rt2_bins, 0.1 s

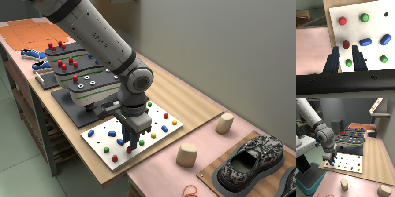R 576 37 69, -1 0 -100, -29 96 0, 24. Camera 407 -384 558, 36 72 -59, 92 -39 9

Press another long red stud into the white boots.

0 128 128 128 128 128 128 200
